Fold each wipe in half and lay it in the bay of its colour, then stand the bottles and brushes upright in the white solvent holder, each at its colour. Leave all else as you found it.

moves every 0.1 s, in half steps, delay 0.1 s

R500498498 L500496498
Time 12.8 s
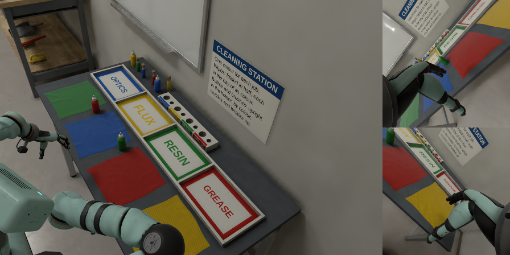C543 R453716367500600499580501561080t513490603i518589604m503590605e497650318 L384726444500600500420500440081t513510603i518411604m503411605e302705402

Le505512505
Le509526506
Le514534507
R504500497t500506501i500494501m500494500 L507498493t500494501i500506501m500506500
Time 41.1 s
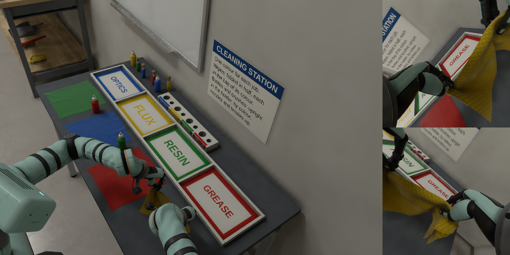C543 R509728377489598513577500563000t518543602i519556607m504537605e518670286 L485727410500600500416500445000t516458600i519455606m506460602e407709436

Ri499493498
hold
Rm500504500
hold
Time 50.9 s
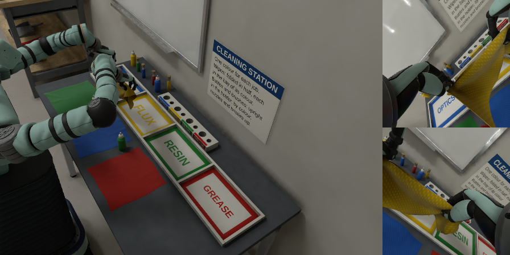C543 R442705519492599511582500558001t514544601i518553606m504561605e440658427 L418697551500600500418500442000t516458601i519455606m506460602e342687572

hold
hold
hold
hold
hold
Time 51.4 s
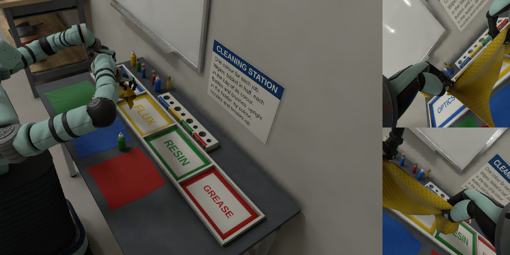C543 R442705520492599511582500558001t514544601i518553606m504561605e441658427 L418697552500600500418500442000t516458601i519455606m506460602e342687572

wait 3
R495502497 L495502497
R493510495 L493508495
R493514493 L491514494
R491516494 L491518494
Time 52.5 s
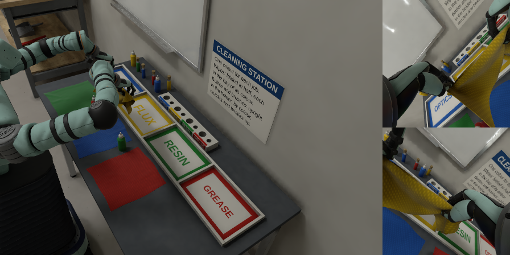C543 R439713518493599510582500558001t514544601i518553606m504561605e441660427 L416705550500600500418500442000t516458601i519455606m506460602e340691574

R491536494498500498500 L490536492
R491540494 L491540494e496538499
R491540496 L491542496e496540499
R493542495 L493542495e493538497
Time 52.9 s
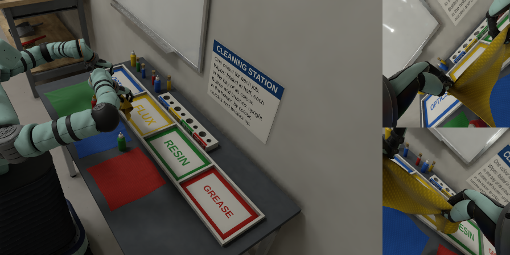C543 R437722517493599509582500558001t514544601i518553606m504561605e442664428 L414714549500600500418500442000t516458601i519455606m506460602e338697574

R495542497 L495542497
R495540497500500498500 L495540497
R495540497 L495542497
R498540498 L498542498
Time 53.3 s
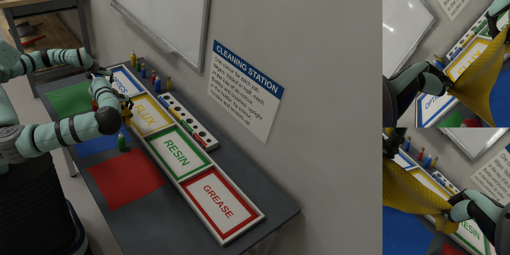C543 R437732516494599509582500558001t514544601i518553606m504561605e444669429 L413724548500600500418500442000t516458601i519455606m506460602e336704574

R502540502 L502542502
R507538505 L507540507
R515534511 L515536511
R519530515 L521532514
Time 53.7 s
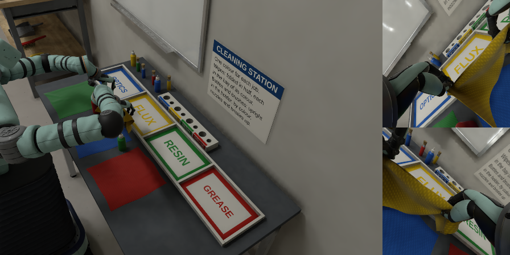C543 R438741517494599509582500558001t514544601i518553606m504561605e444674431 L415734549500600500418500443000t516458601i519455606m506460602e334711573

R524524516 L526526517
R524520518 L527524521
R524516518 L527520521
R524514518 L529516523
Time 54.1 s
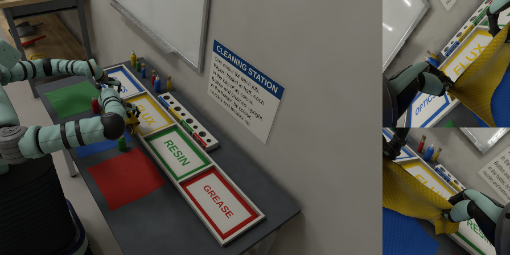C543 R443747521494599509582500558001t514544601i518553606m504561605e445679434 L421740554500600500418499442000t516458601i519455606m506460602e336715571

R526510517 L531516524
R526510519 L533516522
R524510520 L531516522
R524510518 L529516523
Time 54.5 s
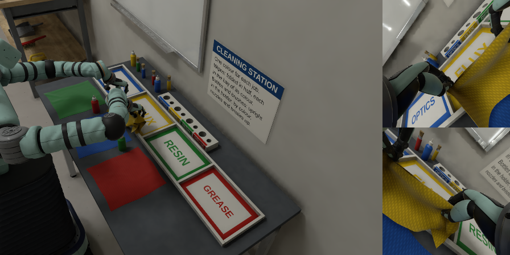C543 R449750526494599509582500558001t514544601i518553606m504561605e444682437 L428745560499600500418499442000t516458601i519455606m506460602e339717568

R524512518 L529518523
R526512517 L531518520
R524512518 L531518520
R524510516 L529518521
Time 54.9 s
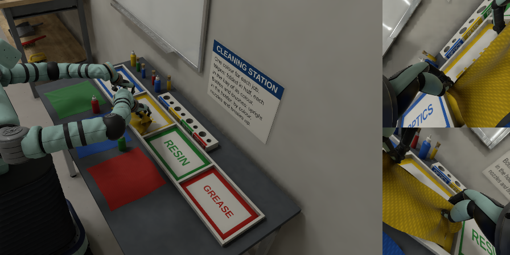C543 R455754530494599509582500558001t514544601i518553606m504561605e443686441 L436750565499600500418499442000t516458601i519455606m506460602e343717566

R524510516 L529518521
R526510517 L528518519
R524510516 L526516519
R521508514 L524516518
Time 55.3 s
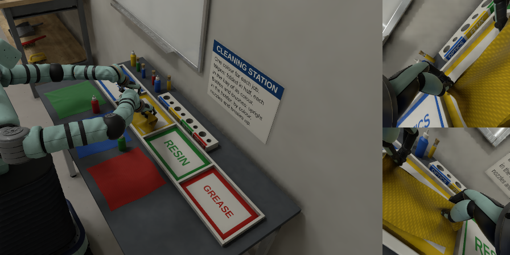C543 R461757534494599509582500558001t514544601i518553606m504561605e442689445 L442755570499600500418499443000t516458601i519455606m506460602e348716562

R519506513 L524514516
R519504513 L521510514
R516504511 L519508513
R516504511 L517506513
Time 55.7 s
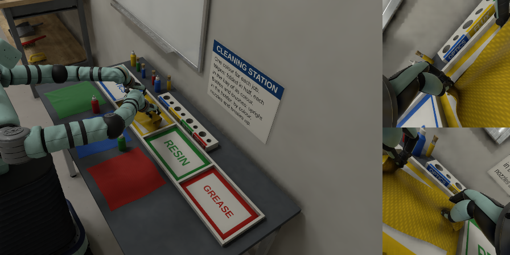C543 R466759538494599509582500558001t514544601i518553606m504561605e440692449 L448759574500600500418499443000t516458601i519455606m506460602e353715557

R514504509 L515506511
R512504508 L512504510
R510504508 L510502508
R510502508 L507502507
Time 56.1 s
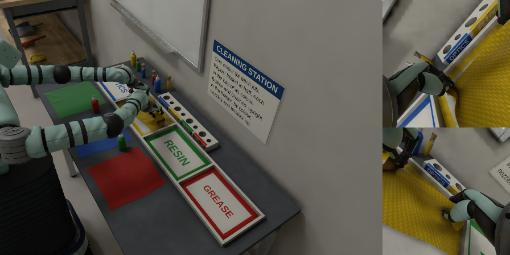C543 R469761540494599509582500558001t514544601i518553606m504561605e438695452 L452761577500600500418500443000t516458601i519455606m506460602e358712552

R507500507 L505500505
R505498503 L502500502
hold
hold
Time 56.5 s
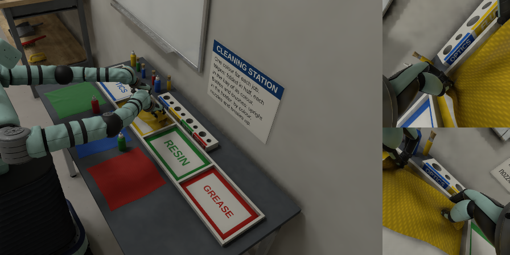C543 R472762542494599509582500558001t514544601i518553606m504561605e436697454 L454762578500600500418500442000t516458601i519455606m506460602e362710548

R498496498
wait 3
L493496497
R495496497 L491496496
hold
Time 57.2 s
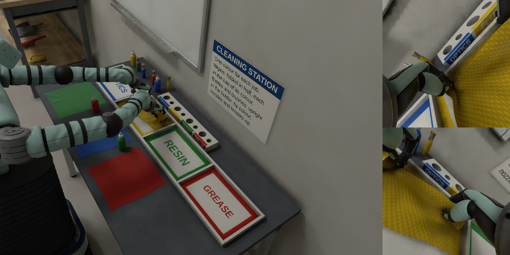C543 R472762542494599509582500558001t514544601i518553606m504561605e436697454 L454762578500600500418500442000t516458601i519455606m506460602e362710548

L493496497500498500500
R498496498
hold
R495496497 L493496497
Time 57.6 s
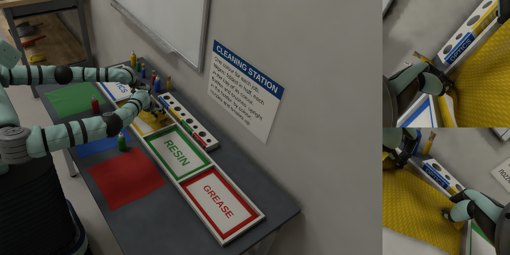C543 R471762542494599509582500558001t514544601i518553606m504561605e436697454 L454762578500600500419500442000t516458601i519455606m506460602e362710549

R491496494 L491496496
R488496490 L491496494
R485496487 L491496494
R483496485 L489496494
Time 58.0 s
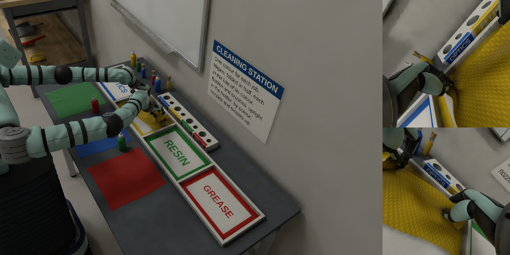C543 R470762541494599509582499558001t514544601i518553606m504561605e437696453 L453762577500600500419500442000t516458601i519455606m506460602e361711550

R483496487 L489496494
R484496489 L491496496
R486496491 L491496498
L493496497
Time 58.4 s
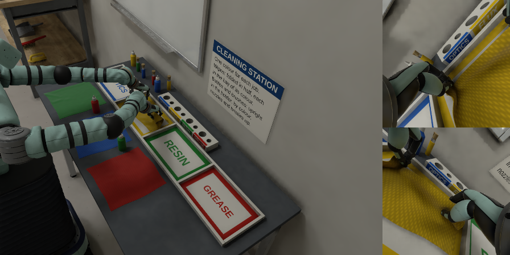C543 R467761539494599509582499558001t514544601i518553607m504561605e439694450 L452762577500600500419500442000t516458601i519455606m506460602e359712552

R497498495
R497498496
hold
hold
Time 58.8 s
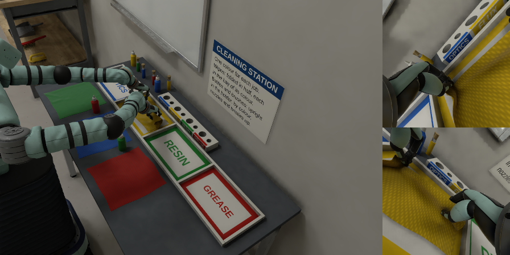C543 R466762538494599509582500558001t514544601i518553607m504561605e439694449 L452762576500600500419500442000t516458601i519455606m506460602e359712552

Rt499492502i499499499m500491500 Li496528485
Rt499472503i499505498m500497500 Lt501484491i497520490m498501499
Rt499462502i499512498m500504500 Lt498506501i499500499m499489502
Rt500473501i500513500m500509500 Lt498524504i499485499m499482503
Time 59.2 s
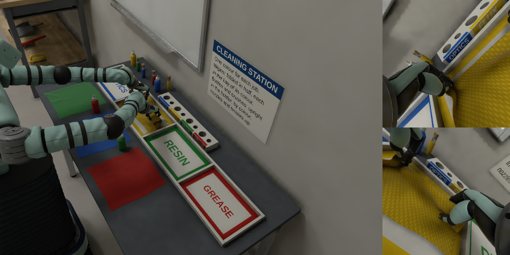C543 R466762538494599509582500558015t513528604i518555605m504557605e439694449 L452762577500600500419500442000t515458601i518455606m505461602e359712552

Rt500490500i500508500 L495496497t498528504i501483499m499476504
Rt500501500 Lt499521503i500485500
Lm499493501
Lt500503500
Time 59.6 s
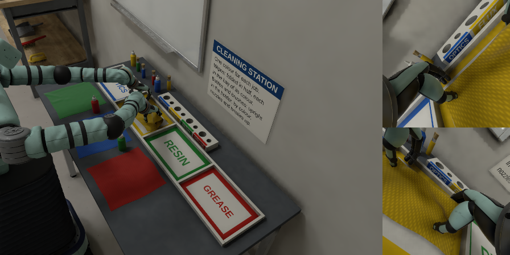C543 R466762538494599509582500558041t513511604i518566605m504565606e439694449 L452762577500600500419500442033t513483605i518438606m504437605e358712552

hold
Rt500501500
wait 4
R503492504 L496492499
R512490510 L496488499
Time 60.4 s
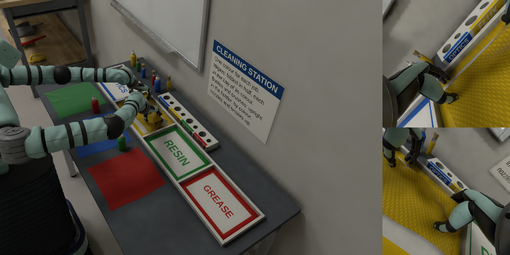C543 R466762538494599509582500558040t513513604i518566605m504565606e439694449 L452762576500600500419500442035t513485605i518437606m503437606e358712552

R517486513 L496484499
R519482515 L498480498
R517474513 L497470496
R514464509 L495460495
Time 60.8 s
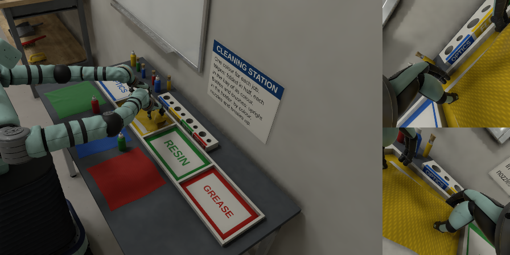C543 R471759541494599509582500558040t513513604i518566605m504565606e438694453 L452758577500600500419500442035t513485605i518437606m503437606e358711552

R507452503 L493452495
R502444498 L489446494
R499438494 L486442491
R498436492 L481440485
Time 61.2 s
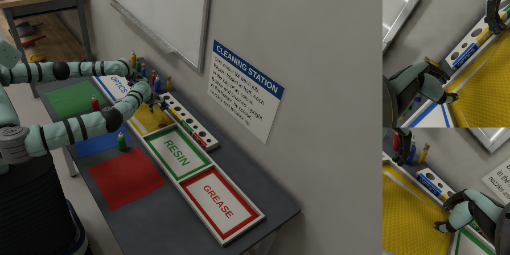C543 R473748542494599509582500558040t513513604i518566605m504565606e437690454 L451748576500600500419500442035t513485605i518437606m503437606e357709555

R489442484498500498500 L471444479
R477450476 L464454474500502500500e477496527
R465460468496500499500 L457462468
R456470462493502497500 L452470465
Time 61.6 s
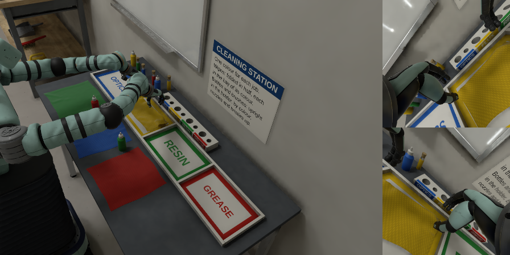C543 R470737539495600508582499558040t513513604i518566605m504565606e439681449 L445737571501600501418501442035t513485605i518437606m503437606e352708561

R451478459493502497500e509476472 L452476465498502502500
R449484459493502497500 L455482466
R452488463493502497500 L459488469
R456490466 L462492473
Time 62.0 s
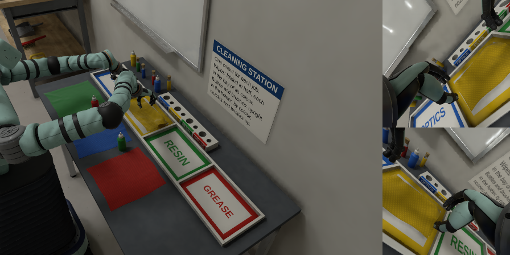C543 R459733530498600504583499556040t513513604i518566605m504565606e441674442 L435733564501600500418501443035t513485605i518437606m503437606e346710566

R464492473496500499500 L468494474498502500500
R471496475496500499500 L473496479
R476498482496500499500 L478496484
R483498487 L485496489
